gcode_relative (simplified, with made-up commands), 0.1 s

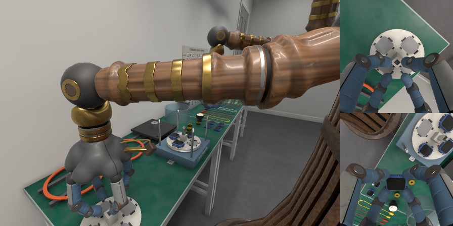R 373 -137 1003, 0 -1 -100, 98 -19 1, 44, tips 0 -32 178, 31 0 178, 0 32 178, -32 -1 178. L 434 392 872, 0 0 -100, -99 14 0, 34, tips 0 27 179, 27 0 179, 0 -27 179, -27 0 179. Camera 155 545 1205, 51 -79 -34, -84 -55 1

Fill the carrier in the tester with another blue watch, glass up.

T1 G91 G1 X2.2 Y22.6 Z-1.2 A0.0 B0.2 C11.3 S29.2
T2 G91 G1 X0.0 Y0.0 Z0.0 A0.0 B0.0 C0.0 S34.8
